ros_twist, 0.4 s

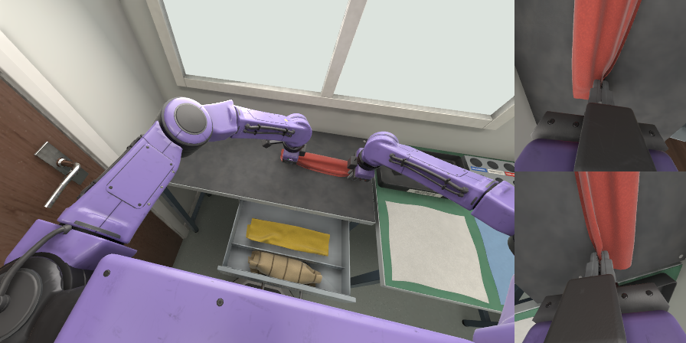R 577 -241 815, 19 0 -98, 98 -1 19, 8. L 596 -8 816, 19 -1 -98, -98 1 -19, 3. Base. Head 12 58. Camera 115 14 1477, 52 11 -85, 21 -98 0

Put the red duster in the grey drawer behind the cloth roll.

right_twist: {linear: {x: 0.002, y: -0.001, z: 0.043}, angular: {x: 0.00, y: 0.06, z: 0.00}}
right_gripper: {position: 0.008}
left_twist: {linear: {x: 0.004, y: -0.001, z: 0.041}, angular: {x: 0.01, y: 0.06, z: -0.02}}
left_gripper: {position: 0.000}
cmd_vel: {linear: {x: 0.000, y: 0.000}, angular: {z: 0.000}}
head: {pan: 0.00, tilt: 0.00}
